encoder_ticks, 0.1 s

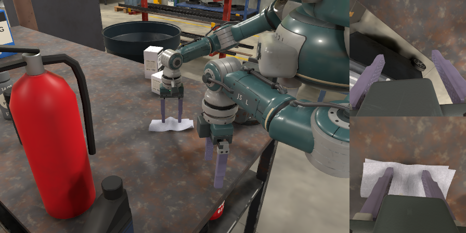R joints 45 44 -58 79 60 -82 123, 366 -267 895, 0 0 -100, -100 9 0, 48. L joints 71 39 -78 110 76 -94 69, 318 134 1011, 0 0 -100, 0 -100 0, 80. Torso joints 667. Camera 467 591 1440, -11 -84 -53, -99 13 1
2559,2551,1392,2950,2736,1114,3449,48,2861,2495,1156,3297,2918,974,2828,80,667

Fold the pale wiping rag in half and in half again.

2536,2573,1393,2997,2734,1116,3474,62,2861,2496,1156,3299,2918,974,2829,80,667
